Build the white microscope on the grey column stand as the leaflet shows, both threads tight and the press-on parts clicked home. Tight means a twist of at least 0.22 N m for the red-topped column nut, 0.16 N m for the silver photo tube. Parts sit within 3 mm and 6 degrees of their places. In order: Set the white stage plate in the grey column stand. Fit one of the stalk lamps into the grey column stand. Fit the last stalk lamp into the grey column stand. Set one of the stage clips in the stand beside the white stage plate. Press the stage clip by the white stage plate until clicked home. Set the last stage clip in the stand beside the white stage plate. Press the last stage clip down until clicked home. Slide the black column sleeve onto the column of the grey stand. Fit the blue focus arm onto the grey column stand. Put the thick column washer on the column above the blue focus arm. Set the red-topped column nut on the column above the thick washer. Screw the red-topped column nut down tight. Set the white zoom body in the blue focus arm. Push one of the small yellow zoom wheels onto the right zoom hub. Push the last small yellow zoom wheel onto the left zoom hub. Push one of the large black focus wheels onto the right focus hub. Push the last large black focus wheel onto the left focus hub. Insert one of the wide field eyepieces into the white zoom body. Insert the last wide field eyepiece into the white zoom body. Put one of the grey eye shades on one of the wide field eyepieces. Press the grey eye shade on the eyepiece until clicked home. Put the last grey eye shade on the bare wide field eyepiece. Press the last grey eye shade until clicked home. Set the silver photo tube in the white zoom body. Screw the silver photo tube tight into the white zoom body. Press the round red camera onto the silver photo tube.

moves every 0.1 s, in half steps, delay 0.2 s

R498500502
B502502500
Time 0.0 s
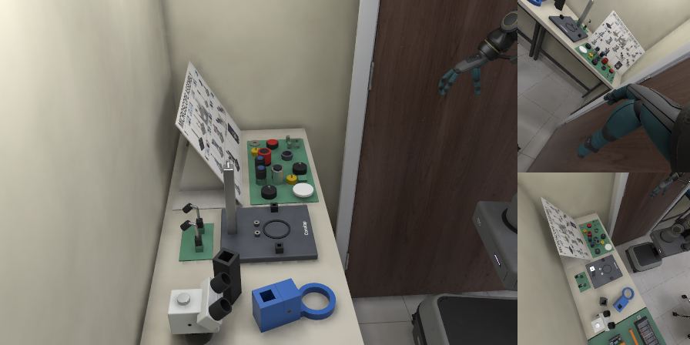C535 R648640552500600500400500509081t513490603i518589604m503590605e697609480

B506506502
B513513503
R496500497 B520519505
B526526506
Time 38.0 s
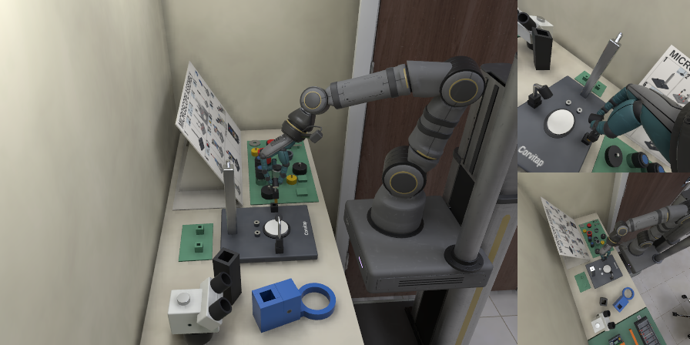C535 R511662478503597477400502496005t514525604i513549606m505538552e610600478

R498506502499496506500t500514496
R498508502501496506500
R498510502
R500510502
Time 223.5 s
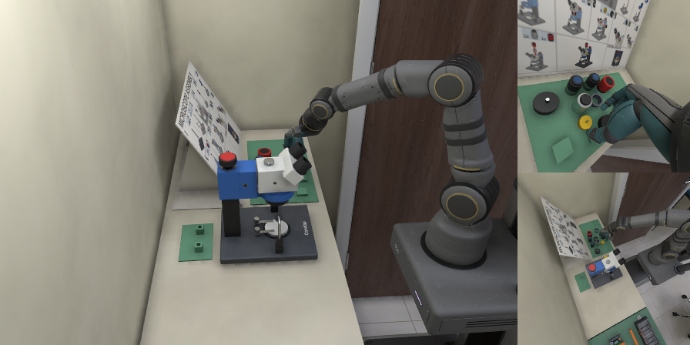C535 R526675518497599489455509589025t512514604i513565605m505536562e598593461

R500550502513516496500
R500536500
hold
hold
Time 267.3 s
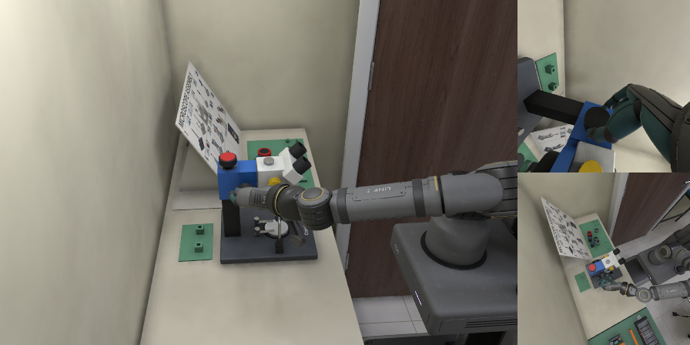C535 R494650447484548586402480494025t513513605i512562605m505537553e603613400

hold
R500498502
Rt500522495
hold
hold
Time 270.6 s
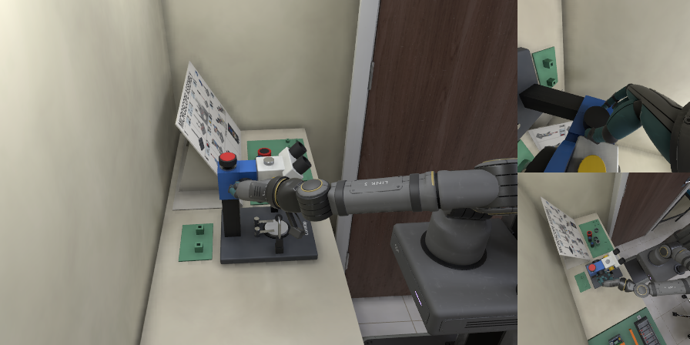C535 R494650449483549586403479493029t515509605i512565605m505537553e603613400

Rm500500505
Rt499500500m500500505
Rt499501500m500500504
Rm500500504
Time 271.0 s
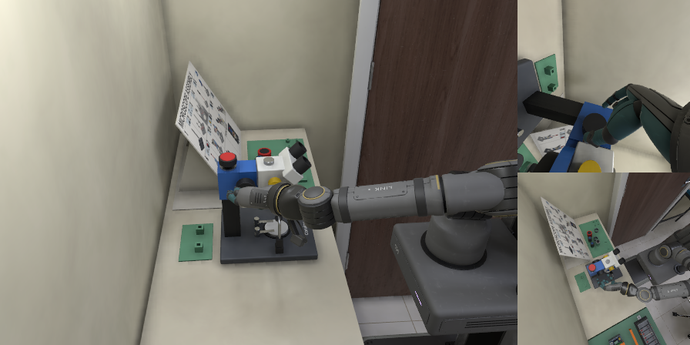C535 R494650447483549586402479493037t513505605i512573605m505537559e604613400

Rt500499500i501502500m500500505
Rt500493501i503508501m499503520
Rt500488500i505511501m499522537
Rt500486498i505510499m500543538
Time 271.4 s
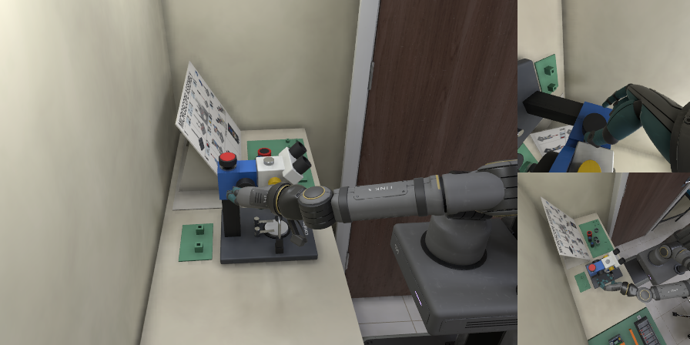C535 R494650447483549586402479493037t513505605i513574605m505537564e604613400

Ri505509498m501545524
Rm501534507
Rm501518500
hold
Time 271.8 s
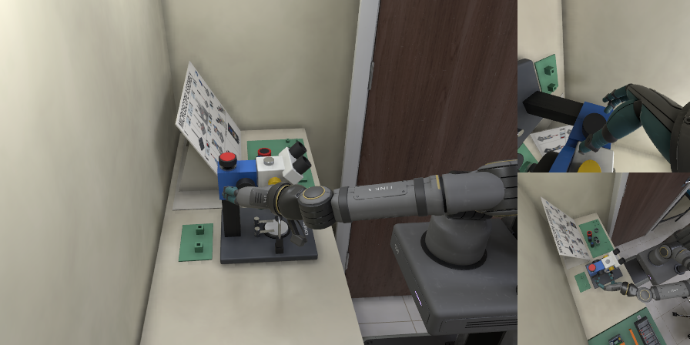C535 R494650447483549586402479493079t513491604i519588605m505578606e604613400

Rm500503500
hold
R500496502t500507501i500498501m500497500
R498468502496500499500t500513501i500492501m500492500
R498432502493500497500t500517501i500488501m500488500
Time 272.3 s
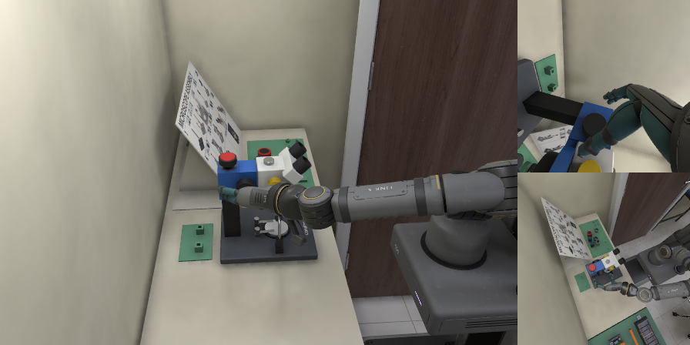C535 R494650447483549586402479493081t513490603i520590604m505590605e604613400

R500390508485500495500t500514500i500489500m500488500
R502368521481498494500t500507500i500493499m500488500
R504380554475498493500t500506500i500493499m500488500
R508408589473498493500i500491500m500495500
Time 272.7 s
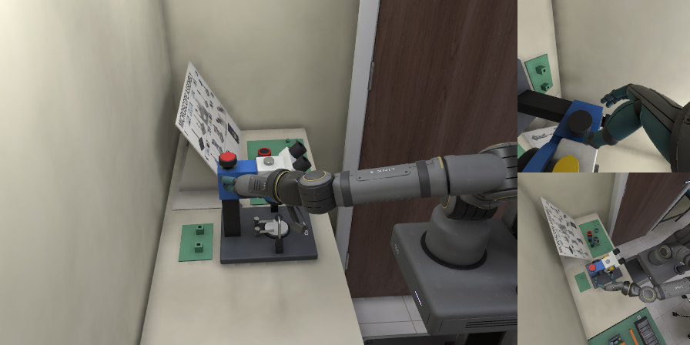C535 R494634447484556582402481494055t513508604i520576605m505575605e606602411

R510448628469500492500i500496500m500495500
R514474653469498492500i500496500
R512492661469498492500t500505500i500499500m500497500
R513498655469498492500t500501500m500499500
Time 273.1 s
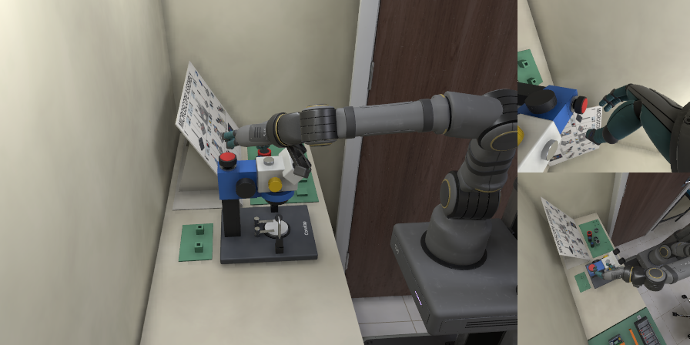C535 R496623462486568572401484496045t513511604i520569605m505568605e607592432

R512498641471498492500i500498500
R512496629472498495500
R509496622472498495500
R511498626472498495500
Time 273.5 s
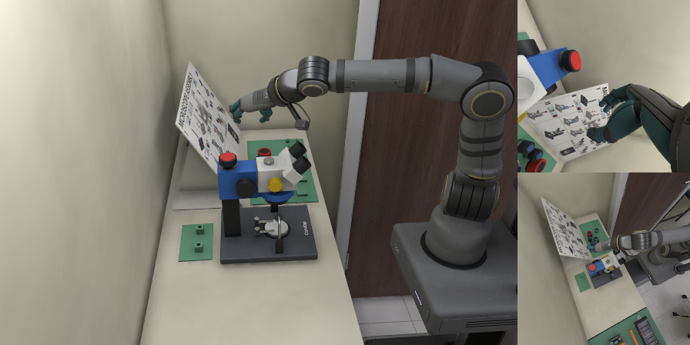C535 R498622488489581558401489497041t513513604i520567605m505566605e604590445

R511498634471496492500
R511500645469496494500
R512514643467496494500
R511538632467496494500
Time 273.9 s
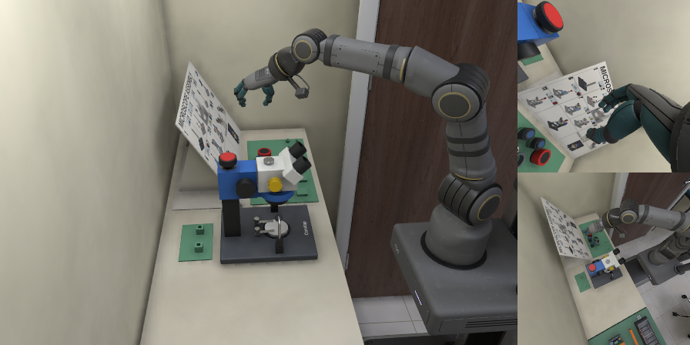C535 R500622510493590543400493498041t513512604i520566605m505566605e590594451

R510578600467496494500
R506616562466498496500
R504646531468498496500
R502660513471498494500e475532526
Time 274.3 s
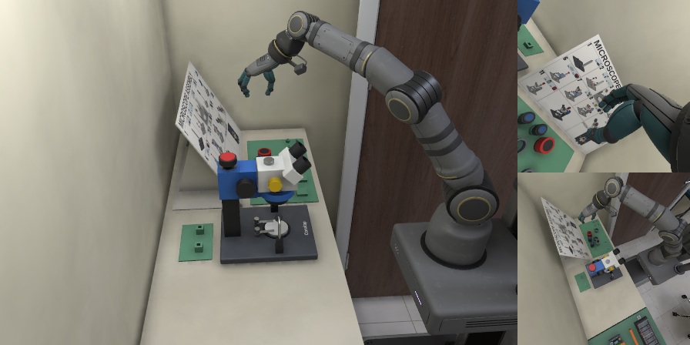C535 R502631530496597523400497496041t513512604i520566605m505566605e579604467

R501664506474498495500e471536523
R500658502478498496500
R500634502486500497500
R500602502492500499500
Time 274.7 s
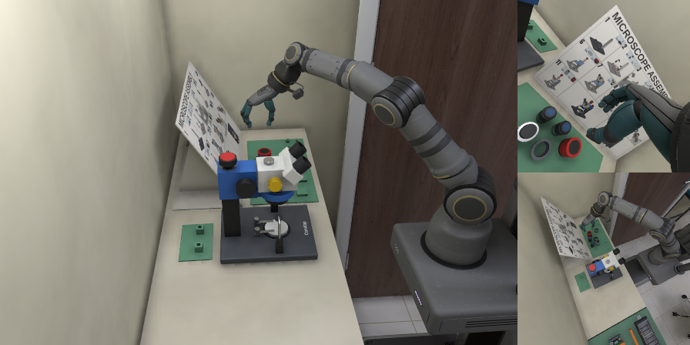C535 R502659532499600506400499495041t513512604i520566605m505566605e574610472

R500560500496500499500
hold
hold
R500500500
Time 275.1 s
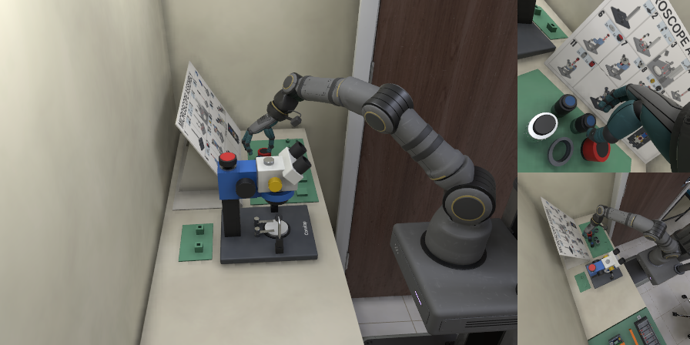C535 R502676533500600500400500495041t513512604i520566605m505566605e572614474

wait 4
R500500498
hold
hold
hold
R498514498
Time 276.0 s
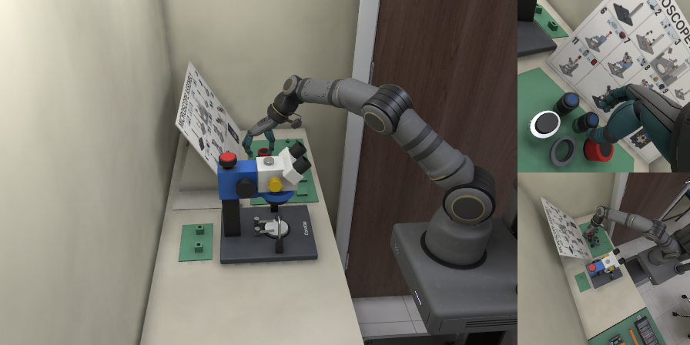C535 R502677532500600500400500495041t513512604i520566605m505566605e572614474

R498528498t500502500i500497500m500497500
R500540498t500508500i500492500m500491500
R500538500t500506500i501494500m500494500
R500526500t500506499i500497499m500498499
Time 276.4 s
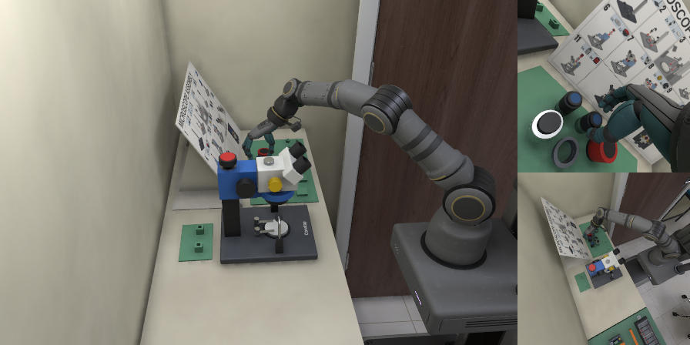C535 R502680532500600500400500495036t513514604i520563605m505563605e572615475

Rt501513498i500494499m500495498
Rt501519495i499491498m500491497
Rt501518495i499491498
Rt501518495i499491498m500490497
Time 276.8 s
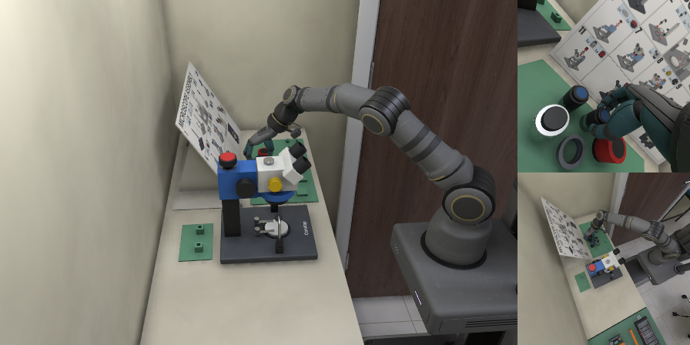C535 R502684532500600500400500495026t513521604i520559605m505560605e571615475

Ri499491498
hold
hold
R502474500500498502500
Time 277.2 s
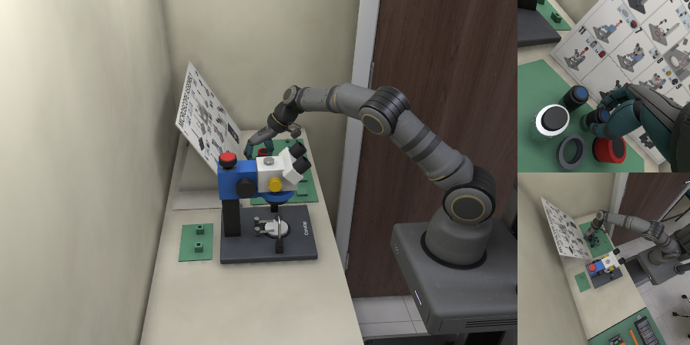C535 R502684532500600500400500495025t513521604i520558605m506559605e571615475

R507446497499494504500
R530416483500480510500
R555400466501464516500
R578392446502452523500e571426471
R585390427503446525500
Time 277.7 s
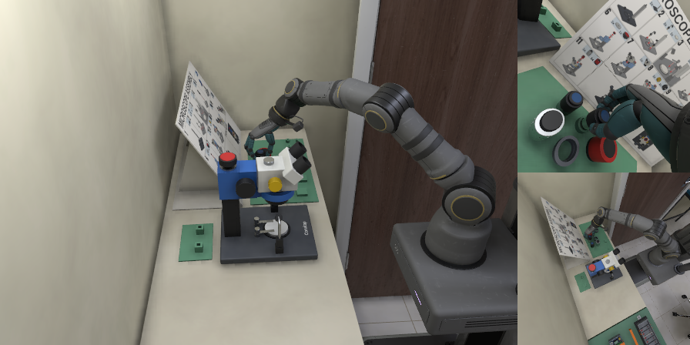C535 R505674531496600500401496488025t513521604i520558605m506559605e577609474

R588394411505444527500
R588398403507442528500
R585402398509442528500
R582406391513442529500
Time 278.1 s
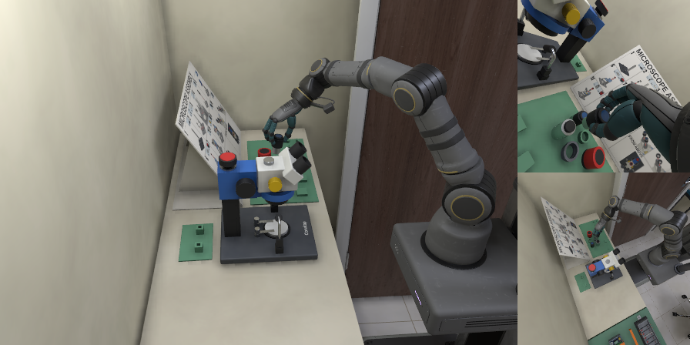C535 R521653516478598499414480453025t513521604i520558605m506559605e592596466

R577410386515440529500
R576414380519440530500
R571418375523438531500
R563422370526436533500
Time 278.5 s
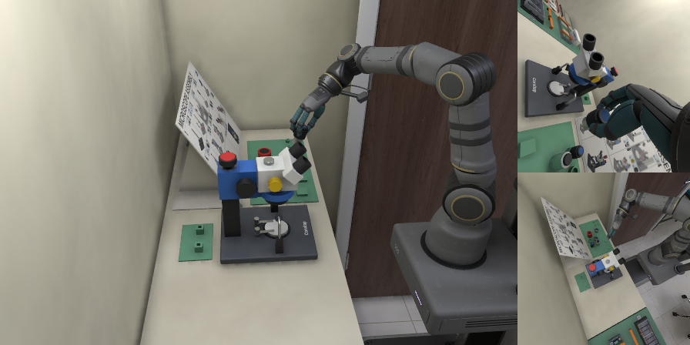C535 R535637496461592498440473425025t513521604i520558605m506559605e611589456

R552432363532434537500
R536444362537434540500
R511468376542438538500
R485492397540444536500
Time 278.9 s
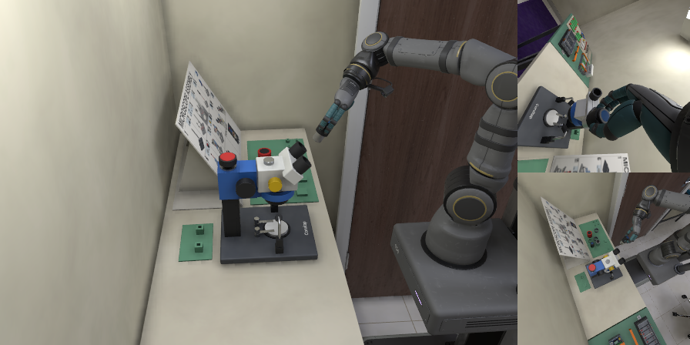C535 R543625476445584496473478406025t513521604i520558605m506559605e631590448

R462520432530458526500
R454532463517474516500
R464528487509488508500
hold
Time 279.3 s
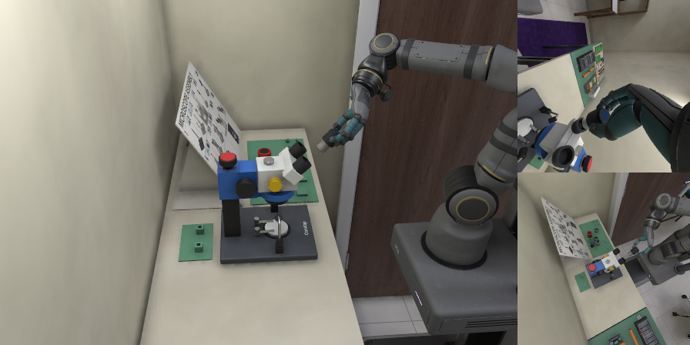C535 R541624459431572494506498400025t513521604i520558605m506559605e635591448

Rt502519495
hold
hold
hold
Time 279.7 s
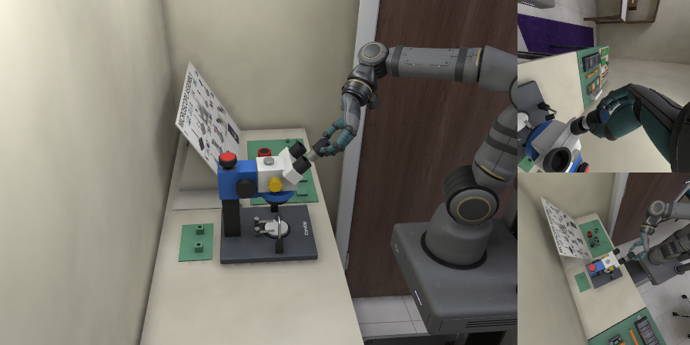C535 R537627458429570494510501400025t513521604i520558605m506559605e633590448

hold
R498500502
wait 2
R498502502
R496504501
R493506503
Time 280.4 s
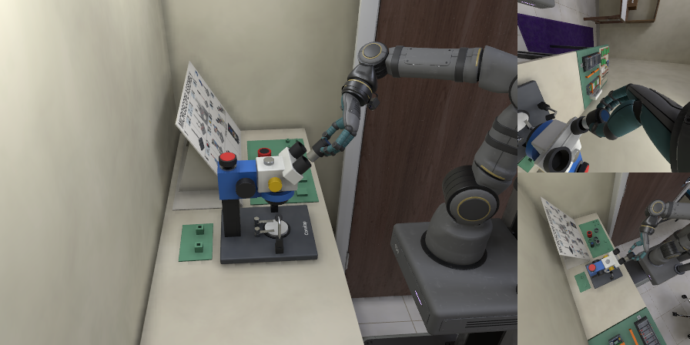C535 R537627458429570494510501400025t514521604i520558605m506559605e633590448

R493506503500500502500
R491506502
R492508500
R490508500
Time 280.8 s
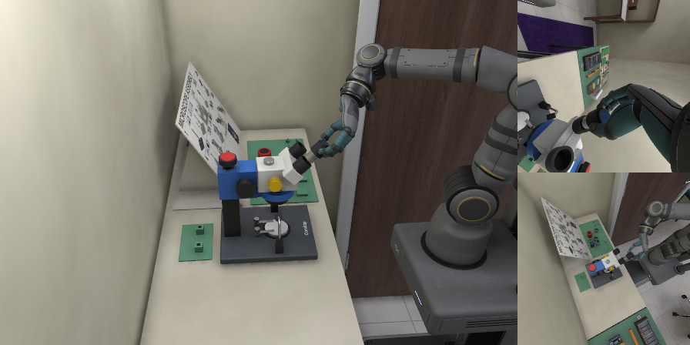C535 R536628458429570493510500400025t514521604i520558605m506559605e632590449

R490510500
R488510500
R488510500
R488510500
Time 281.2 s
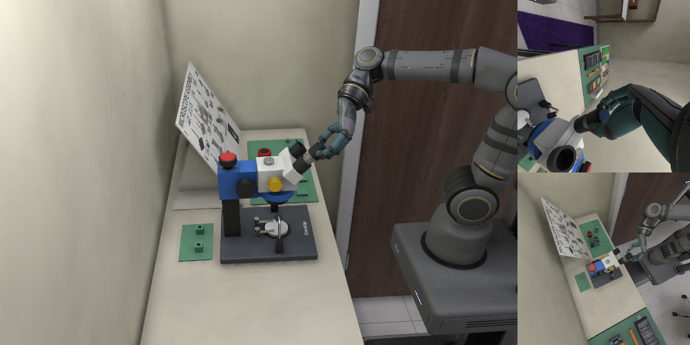C535 R535629458429570494510500400025t514521604i520558605m506559605e631590449

R490508500
R490510500
R490510500
R490510500
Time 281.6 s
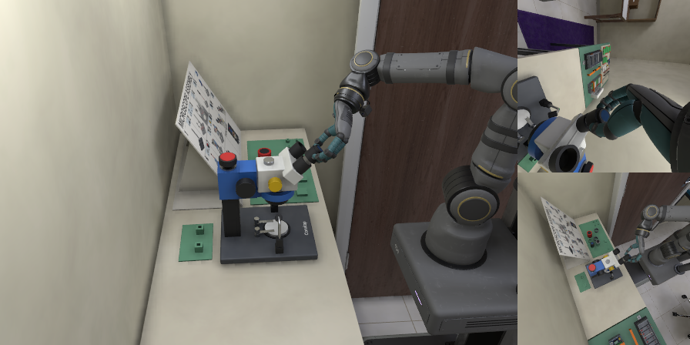C535 R533631458429570493510500400025t514521604i520558605m506559605e629590449

R490508500
R492506500
R492506500
R498500502
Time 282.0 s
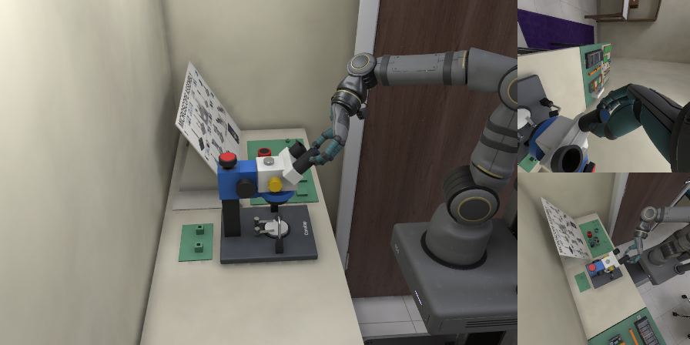C535 R532632458429570493510500400025t514521604i520558605m506559605e628589450

hold
hold
hold
hold
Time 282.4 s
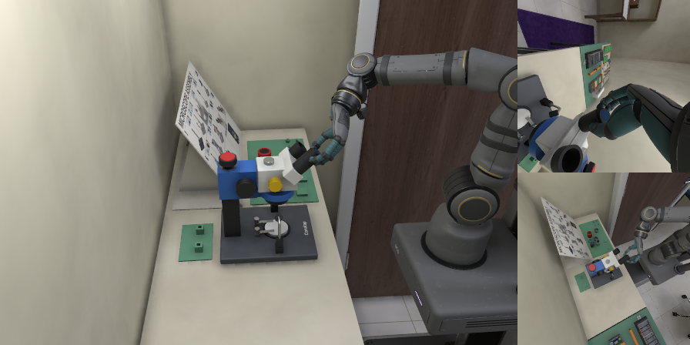C535 R532632458429570494510501400025t514521604i520558605m506559605e628589450

hold
R498500500t501511497i499494499m500494499
Rt500502500i500499500m500499500
R500500500t500499500i500501500m500501500
R502496500t500499500i500501500m500501500
R518482503t500498500i500502500m500502500
R536464505t500498500i500503500m500502500
R553450510497504495500t500492500i500507500m500507500
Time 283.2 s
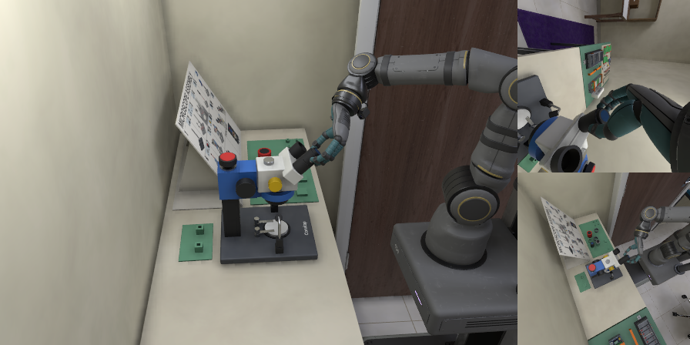C535 R534631458429570493510500400030t513519605i521560605m506562605e629590449

R558446517492510490500t500493500m500505500
R549460544484522479500t499495500
R531480573476532467500i499501500
R499514604471540458500
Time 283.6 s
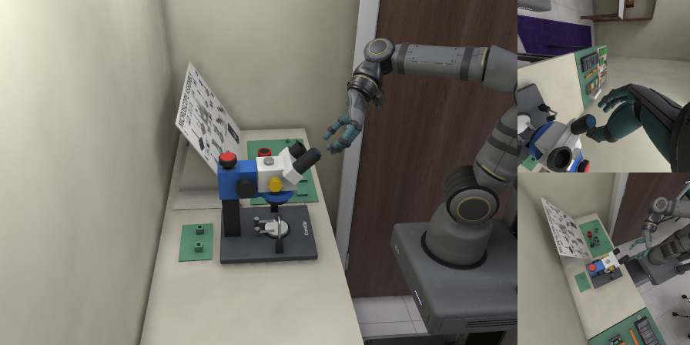C535 R543622463434575495501494400042t513512605i521567605m506567605e636591448

R469540622470546454500
R443564628474550456500
R430574623477548459500
R421582615483546462500
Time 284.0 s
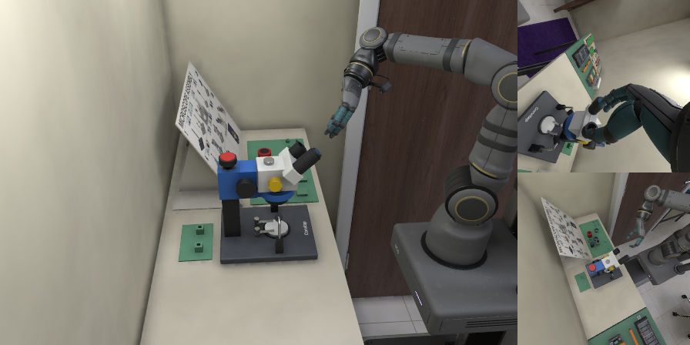C535 R540628481452588496474481405042t513512605i520566605m506567605e620589452

R414588610486544465500
R409592603492544466500
R406596596494544468500
R406600588496544469500
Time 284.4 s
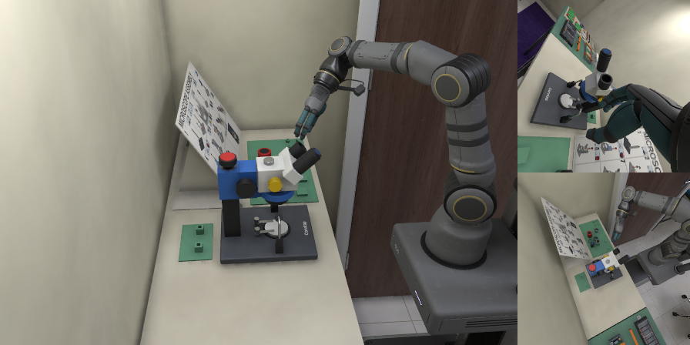C535 R527643500473596497446482418042t513512605i520566605m506567605e596594462

R403604579497542471500
R406608568499540473500
R412608555501536476500
R437596533503528484500
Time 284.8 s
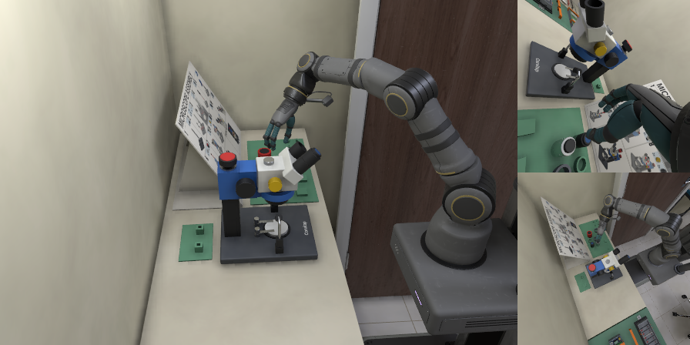C535 R511661515492600498424493435042t513512605i520566605m506567605e578607473

R462578515504518491500
R483546503
hold
R496504499
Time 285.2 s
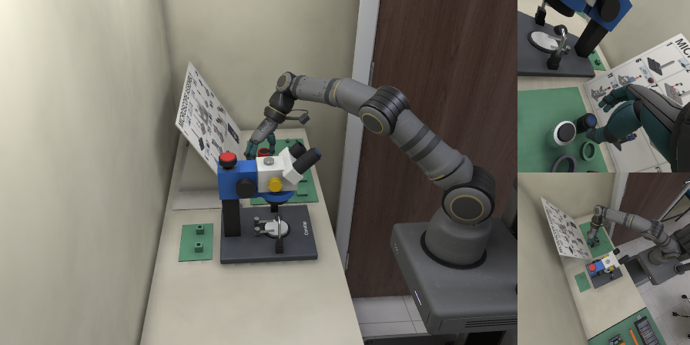C535 R503676519501600500416500446042t513512605i520566605m506567605e571616476

hold
hold
R500514500
R500528498t500503500i500497500m500497500
R500540498t500509500i500492500m500491500
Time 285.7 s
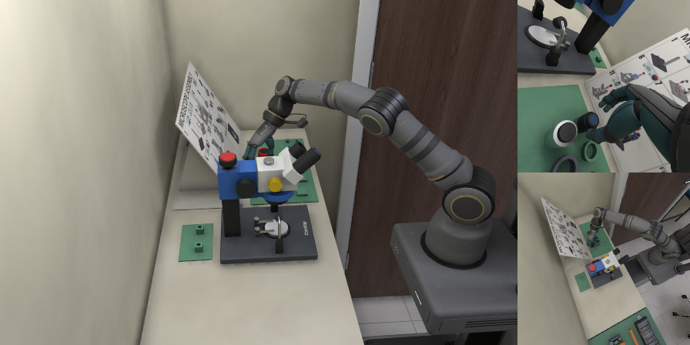C535 R503678519500600500416500445042t513512605i520566605m506567605e571617476

R500538500t500507500i500493500m500493500
R500528500t500507499i500497499m500497499
Rt500501500i500498500m500498500
Ri500499500m500499500
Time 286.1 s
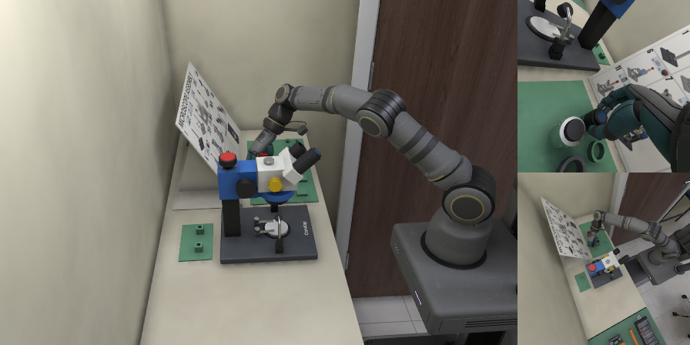C535 R503684519500600500416500445029t513519605i520560605m506560605e570618477

Rt501508498i500495499m500495499
Rt502516496i499492498m499492497
Rt502520494i499490498m499491497
hold
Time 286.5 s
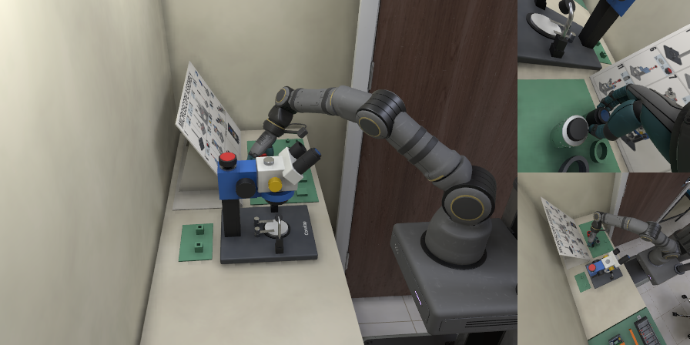C535 R503684519500600500416500445026t513520604i520559605m506559605e570618477

Ri499490498m500490497
hold
R498494500
R500470500500498502500
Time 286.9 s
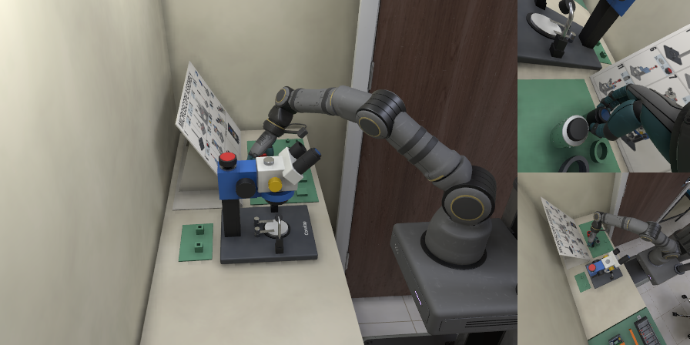C535 R503684519500600500416500445025t513521604i520558605m505558605e570618477

R505440497499496506500
R522408480499490516500
R542386459499482526500
R565376439500476533500
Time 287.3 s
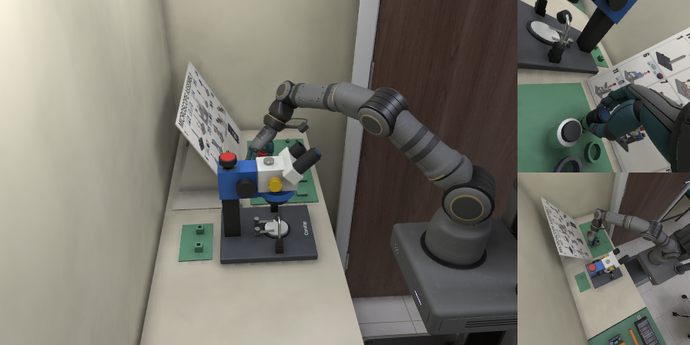C535 R504673518494600500418495443025t513521604i520558605m505558605e573614476

R577374425501474537500
R585380416503472537500
R588384411503472537500
R589388407505472538500
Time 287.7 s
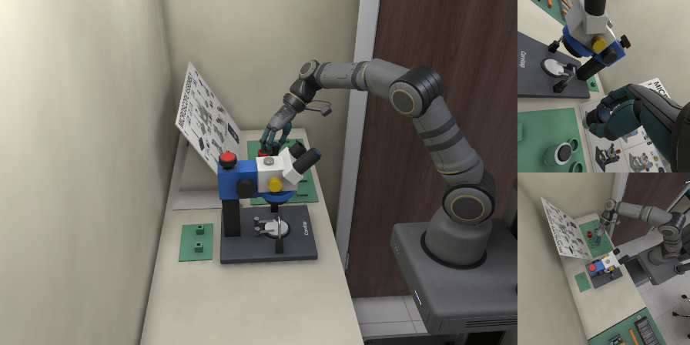C535 R515654507474597499429481432025t513521604i520558605m505558605e590597466

R587392405507472540500
R586396400510472543500
R583406398512472545500
R565428404512472543500e625506454
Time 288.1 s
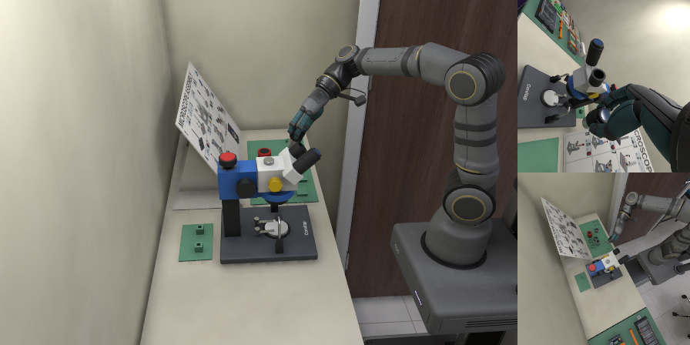C535 R530634490452588497448469421025t513521604i520558605m505558605e614589455

R542454420513474541500
R506490446509482530500
R481516472506490520500
R476524489
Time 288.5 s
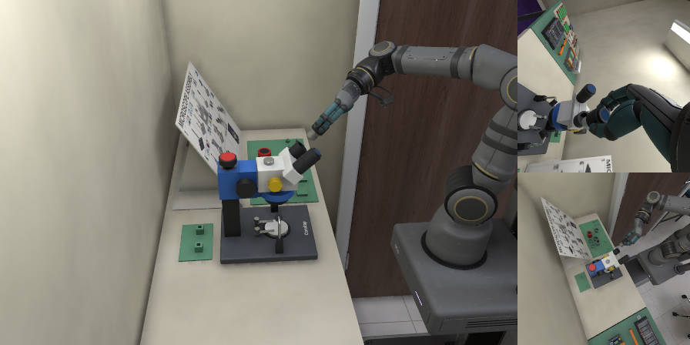C535 R538624475432573495468465412025t513521604i520558605m505558605e632590448

Rt500519495m500491497
R496504499500498500500
hold
hold
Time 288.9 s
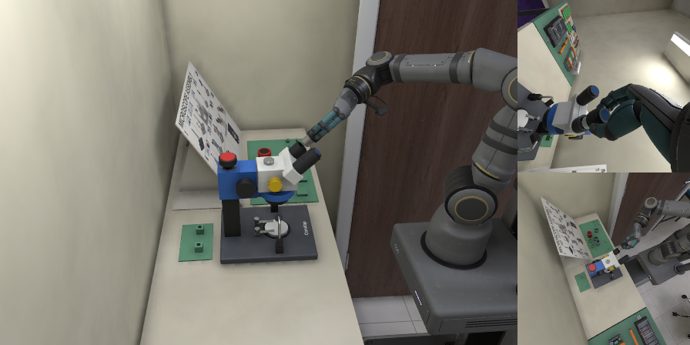C535 R536627474429571495472465411025t512521604i520558605m506558605e631590449

R498500502
R494502501
R492504499
R490508498
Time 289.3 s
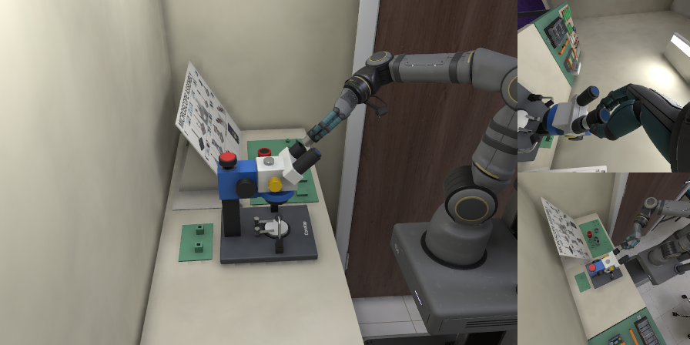C535 R535627474429571494472465411025t512521604i520558605m506558605e631590449

R490508498
R488510500
R488510500
R488510500
